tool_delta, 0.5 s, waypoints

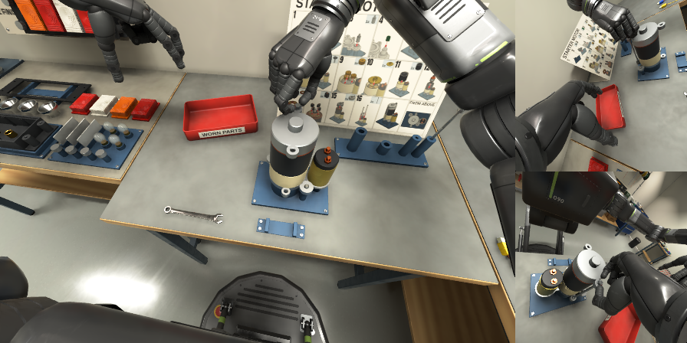R 60 248 291, -9 99 -9, -73 -13 -68, 7, tips 18 31 107, 18 63 108, 6 43 74, -9 40 65, -21 39 59. L -202 202 359, 1 100 0, -91 1 -42, 94, tips 15 8 124, 24 -101 125, 6 -102 125, -10 -41 66, -21 -39 59. Base. Camera 1266, -2 84 54, 100 2 0

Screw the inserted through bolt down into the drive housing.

R501500501501502488493t500505500i501493499m500500500r500500501l500500500 L500500500500500500500t500500500i500501500m500500500r500500500l500500500 B500500500
